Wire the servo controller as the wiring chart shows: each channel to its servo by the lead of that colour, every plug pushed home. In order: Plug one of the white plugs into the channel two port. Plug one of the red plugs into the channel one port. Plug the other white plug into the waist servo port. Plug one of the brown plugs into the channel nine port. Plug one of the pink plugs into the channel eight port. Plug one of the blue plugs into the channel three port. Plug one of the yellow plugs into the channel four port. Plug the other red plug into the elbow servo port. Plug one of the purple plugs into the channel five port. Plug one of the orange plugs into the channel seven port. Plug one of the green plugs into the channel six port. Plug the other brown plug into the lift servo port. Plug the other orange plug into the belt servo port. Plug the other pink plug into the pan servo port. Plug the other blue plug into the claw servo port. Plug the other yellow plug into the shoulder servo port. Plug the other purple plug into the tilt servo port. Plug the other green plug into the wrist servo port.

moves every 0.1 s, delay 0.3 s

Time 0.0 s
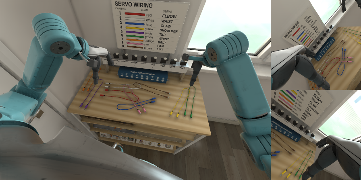C553 R566592342500600500537500593096t515488623i521606624m504606625e588581264 L469582334500600500463500407096t515512623i521394624m504394625e408583300

hold
R500501500 L500501500
R500505500e498507500 L500505500e496501501
R500510500e496514501 L500510501e490499503
R500515500e496519501 L500514502e487500504
R500518501e496522502 L500519502499500500500e491507503
R500522500e497525501 L501525501e496517501
R500526500e497528500 L501530502499500500500e498523499
R500527500e497528500 L501530503499500501500e499525499
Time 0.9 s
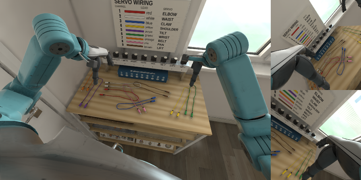C553 R566592341500600500537500593096t515488623i521606624m504606625e586584263 L469582334500600500463499407096t515512623i521394624m504394625e404580300

R500525500e498526501 L501528503498500501500e500524500
R500521500e499523502 L501524502e501522502
R500520500e499523503 L501524501499500500500e501522502
R500521501e498524503 L501525502499500500500e501523502
R500522501e498525503 L501526503499500501500e501523502
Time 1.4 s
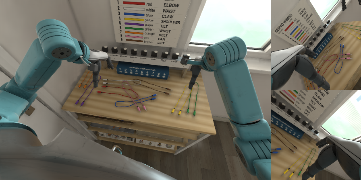C553 R565594339500600500537500593096t515488623i521606624m504606625e584585261 L468586333499600497463497407096t515512623i521394624m504394625e403580298

R500521500499500500500e499524503 L501525502498500501500e501522503
R500520500e499523504 L501524502e501522503
R500520500e499524503 L501525502499500500500e501523502
R500520500e500525503 L501526503499500501500e501523503
R500522500e500525503 L501527503498500501500e501523503
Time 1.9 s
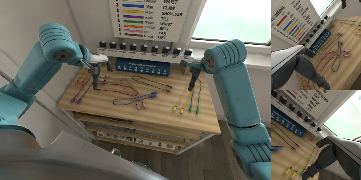C553 R564594336500600499537501593096t515488623i521606624m504606625e582587260 L468588331498600495463494407096t515512623i521394624m504394625e402580296

R500523500e499526502 L501528503498500501500e501523502
R500521500e499525503 L501526502498500501500e501522503
R500520500e500524503 L501526502498500501500e501522503
R500519500e500523504 L501524502e501522503
R500520500e499524504 L501525503498500500500e501522503
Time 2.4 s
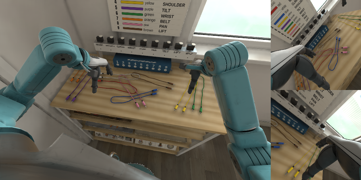C553 R563594333500600499537501593096t515488623i521606624m504606625e580590258 L467591329496600491463491408096t515512623i521394624m504394625e401582294

R500521500e499525504 L501527503498500501500e501523503
R500522500e499526503 L501529503498500501500e502523503
R500520500e498526504 L501527503498500501500e502523503
R500520500e498525504 L501527503498500501500e502523504
R500520500e499525504 L501527503498500501500e502523504
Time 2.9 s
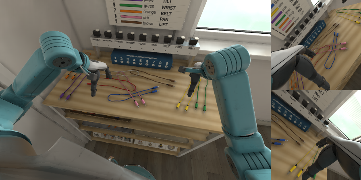C553 R561594329500600499537501593096t515488623i521606624m504606625e578592256 L466594326495599488463487408096t515512623i521394624m504394625e400583292

R500519500e498525505 L501526502497500501500e502523504
R500515500e497523506 L501522502e502521506
R500511500e497520507 L501517502499500500500e502518507
R500507500501500500500e497514505 L501511501499500500500e501512504
Re497506501 L500505500
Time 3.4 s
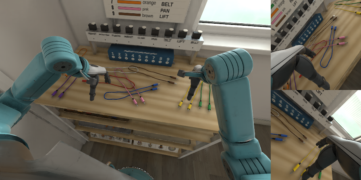C553 R559593324500600499537501593096t515488623i521606624m504606625e575594254 L464596322493598483463482409096t515512623i521394624m504394625e399584289

hold
hold
R500502500
hold
hold
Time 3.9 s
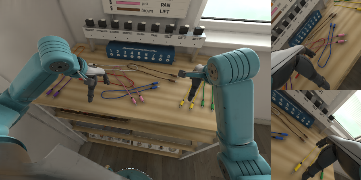C553 R558590322500600500537500593096t515488623i521606624m504606625e573593253 L464596321494598483463482409096t515512623i521394624m504394625e399582289

Li499500500m500507500
Li497500500m500533494
Li495500500m501556473
Li495500500m502551457
Lm503529460
hold
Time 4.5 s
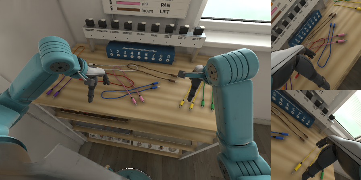C553 R558591322500600500537500593096t515488623i521606624m504606625e573593253 L464596321493598482463481409092t515512623i519394624m504415623e399582289

Lm500503491
Lm500500494
hold
hold
hold
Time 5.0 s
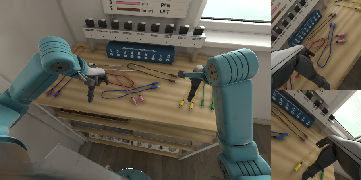C553 R558591322500600500537500593096t515488623i521606624m504606625e573593253 L464596321493598482463481409071t515512623i515395624m506457578e399582289

Ri499500500m500492500
Ri497500500m500470494
Ri495500500m501447474
Ri495500500m502448453
Rm502469457
Rm501490474
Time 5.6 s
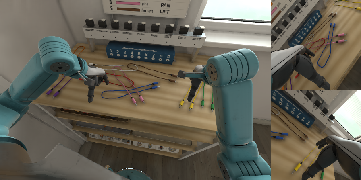C553 R558591322500600500537500593096t515488623i520606624m504595625e573593253 L464596321493598482463481409072t515512623i515395624m506456574e399582288

hold
hold
hold
hold
R505495495501498500500t500503501i500491502e510498499 L500502500t500496501i500509502
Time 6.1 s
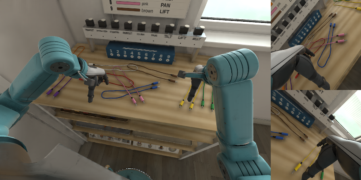C553 R558591322500600500537500593071t515488623i515605624m506544575e573593253 L464596321493598482463481409072t515512623i515395624m506456574e399582289

R511489488502496499500t500509502i500485502e523495496 L500503500t500491502i500515502e495495500
R519481480503493499500t500511501i500484497e539491491 Lt500489501i500516497e495494501
R526474473504490499500t500512501i500488493e550486485 Lt500488500i500512493
R531470468506488499500t500509498i500490486e556482478 Lt500490496i500510485
R532467466506486500500t500509493i501490486e559477471 Lt500490491i501511486
R533466466506485500500t500511485i501490489e559473464 Lt500488483i501510490
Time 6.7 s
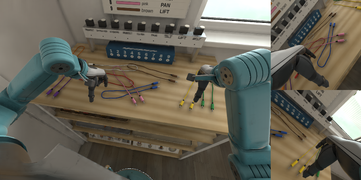C553 R564585316501600504530496595053t515497625i515588624m506543575e588590249 L464597321493598482463481409054t515502625i515412624m506456574e397581288

R533465466507485500500t500511484i501490495e556469455 Lt500490486i501510496
R533466466507485501500t500510488i501491499e551466445 Lt501489490i501509499
R532466466506485502500t501511494i501495500e540468441 Lt501489496i501505499
R532466465506485502500t501510498i500495500e525478446 Lt501490499i500505500
R532467466507485502500t501509500i500498500e513490456 Lt500495500i500502500
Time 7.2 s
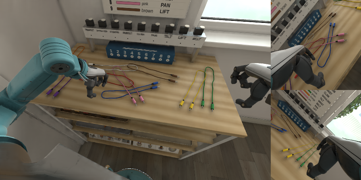C553 R582567299500599517504483598028t516515610i517572607m506543575e618575228 L464597321494598482463481409028t516485609i517428608m506456574e397581288

R531474469506487502500t500501499i501495498m500500499e505498466 Lt500497498i501508497m500500498
R528481473505489502500t500496500i500498500e500503476 Lt500502500i500502500m500501500
R520489480503492501500t501500500 Lt501498500m500500501
R513496487502496501500t501503500m500500501 Lt501497501
R507499494m500500501 Lt500497500i500501500
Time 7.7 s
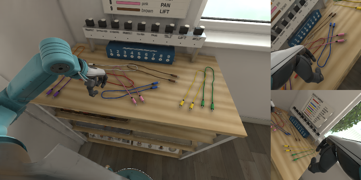C553 R598551282491596527480472594014t517525606i518565607m506543574e625570207 L464597321494598482463481409013t517474606i518436606m506456573e397581288

R503500498500499500500t500502499i501497499 Lt500493497i501508496m500500498
Rt500508497i502490496m500500498 Lt500499500i500499500m499500500
Rt500501500i500499500m500501500 Li499498501m500500501
Rt500502500i500499500 L500500501i499496502m500500501
Rt500498502i499505502m500500501 L496499508501499501500
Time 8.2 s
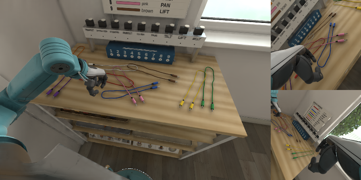C553 R603549277488595529475469592011t518527606i518564607m506543574e625572205 L464597321493598482463481409006t517469605i518439606m506456573e397581288

L487498524504496502500e500500499
L472495544508493504500e500502497
L454493559509489507500e499502496
L436492564509487510500e498502496
L425494558508487512500e498502495
